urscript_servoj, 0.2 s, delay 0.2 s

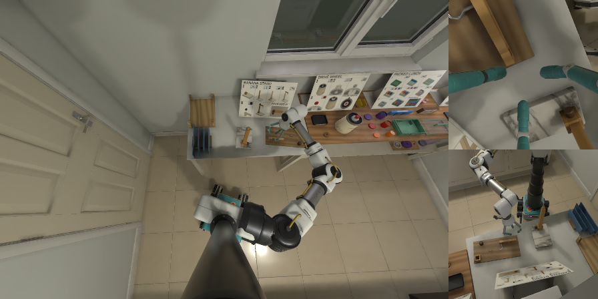R joints 71 35 -73 84 83 -88 -94, 643 -163 130, -6 18 -98, -76 63 16, 48, tips 0 -30 200, 26 15 199, -26 15 200. Torso joints 399. Base. Camera 44 11 1138, 34 12 -93, 33 -94 0
servoj([1.2339, 0.6168, -1.2773, 1.4643, 1.4440, -1.5334, -1.6450])
rq_move(186)
set_thumb([0.000, -0.030, 0.200])
set_index([0.026, 0.015, 0.199])
set_middle([-0.026, 0.015, 0.200])
set_torso([0.399])
set_base([0.000, 0.000, 0.0000])

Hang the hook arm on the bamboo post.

servoj([1.3018, 0.6087, -1.3105, 1.3073, 1.4260, -1.5621, -2.1229])
rq_move(185)
set_thumb([0.000, -0.030, 0.199])
